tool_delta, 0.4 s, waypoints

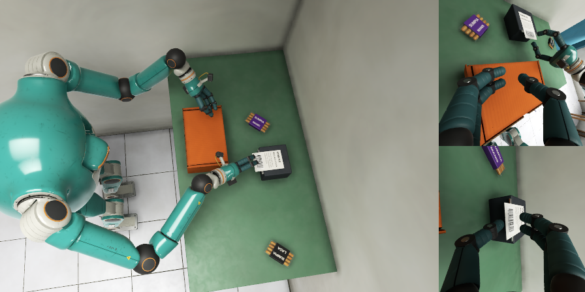R 179 1218 385, 77 42 48, 45 -89 6, 26, tips 0 -22 145, 12 21 147, -12 21 146. L 28 1166 574, 55 64 -53, -18 -53 -83, 20, tips 0 19 146, 12 -18 146, -12 -18 146. Base. Camera 2116, 5 94 35, 100 -5 0

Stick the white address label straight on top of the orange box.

R498494510500500500497t500503500i500497500m500497500 L500500501500500500499t500501500i500501500m500500500 B500500500
